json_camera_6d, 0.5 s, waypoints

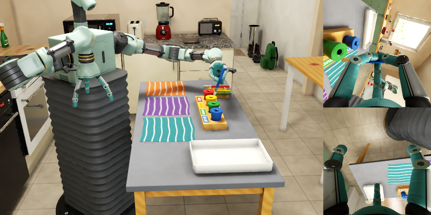R -284 -42 1310, 3 91 41, 60 -34 72, 142, tips 0 -82 147, 71 41 147, -71 41 147. L 293 -134 1609, -1 63 -78, 66 -58 -47, 8, tips 0 10 145, 6 -1 143, -17 -8 147. Base. Camera 739, -3 -91 -41
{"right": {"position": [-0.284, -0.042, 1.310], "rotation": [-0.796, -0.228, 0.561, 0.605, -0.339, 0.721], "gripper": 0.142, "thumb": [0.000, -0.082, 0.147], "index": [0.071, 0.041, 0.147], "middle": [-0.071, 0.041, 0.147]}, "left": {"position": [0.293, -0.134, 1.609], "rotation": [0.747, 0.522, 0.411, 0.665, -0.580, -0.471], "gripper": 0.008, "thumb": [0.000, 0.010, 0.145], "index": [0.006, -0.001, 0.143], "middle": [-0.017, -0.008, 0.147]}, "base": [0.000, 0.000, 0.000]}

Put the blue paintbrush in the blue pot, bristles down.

{"right": {"position": [-0.284, -0.041, 1.310], "rotation": [-0.796, -0.227, 0.561, 0.605, -0.339, 0.720], "gripper": 0.142, "thumb": [0.000, -0.082, 0.147], "index": [0.071, 0.041, 0.147], "middle": [-0.071, 0.041, 0.147]}, "left": {"position": [0.271, -0.098, 1.526], "rotation": [0.853, 0.522, 0.021, 0.469, -0.748, -0.470], "gripper": 0.000, "thumb": [0.000, 0.005, 0.141], "index": [-0.003, -0.002, 0.139], "middle": [-0.003, 0.002, 0.139]}, "base": [0.000, 0.000, 0.000]}
